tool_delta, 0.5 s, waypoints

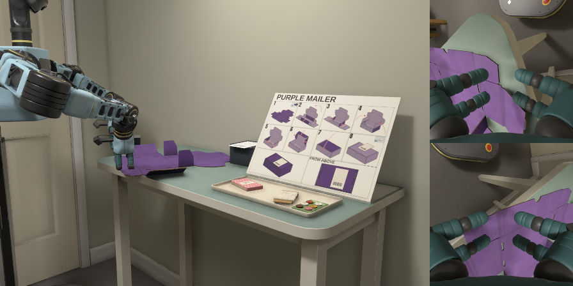R -309 295 1263, -16 85 50, -26 -52 81, 30, tips 19 -23 109, 19 23 109, -19 23 109, -19 -23 109. L -400 296 1557, 16 85 -50, -26 52 81, 30, tips 19 23 109, 19 -23 109, -19 -23 109, -19 23 109. Base. Camera 1126, 0 17 98, 100 0 0

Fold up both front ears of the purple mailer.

R501497506501500500501t500500500i500500500m500500500r500500500 L501503506499500500501t500500501i500500500m500500500r500500500 B500500500
